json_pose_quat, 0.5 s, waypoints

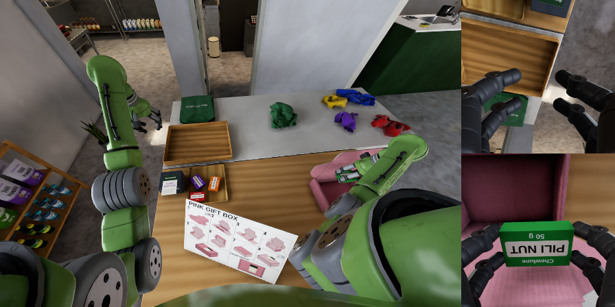R 374 -590 1011, 13 8 -99, -1 100 8, 75, tips 18 -47 146, 18 44 147, -18 44 146, -18 -46 147. L 615 261 1201, 24 0 -97, -17 98 -4, 36, tips 18 26 146, 18 -26 146, -18 -26 147, -18 26 146. Base. Camera 107 -11 1646, 59 -7 -81, -12 -99 0
{"right": {"position": [0.374, -0.590, 1.011], "rotation": [0.068, -0.001, 0.997, 0.039], "gripper": 0.075, "thumb": [0.018, -0.047, 0.146], "index": [0.018, 0.044, 0.147], "middle": [-0.018, 0.044, 0.146], "ring": [-0.018, -0.046, 0.147]}, "left": {"position": [0.615, 0.261, 1.201], "rotation": [0.121, -0.089, 0.989, -0.010], "gripper": 0.036, "thumb": [0.018, 0.026, 0.146], "index": [0.018, -0.026, 0.146], "middle": [-0.018, -0.026, 0.147], "ring": [-0.018, 0.026, 0.146]}, "base": [0.000, 0.000, 0.000]}

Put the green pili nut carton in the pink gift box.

{"right": {"position": [0.385, -0.653, 0.900], "rotation": [0.085, 0.002, 0.996, -0.001], "gripper": 0.060, "thumb": [0.018, -0.039, 0.146], "index": [0.018, 0.031, 0.146], "middle": [-0.018, 0.031, 0.145], "ring": [-0.018, -0.032, 0.146]}, "left": {"position": [0.615, 0.261, 1.202], "rotation": [0.121, -0.089, 0.989, -0.011]}}
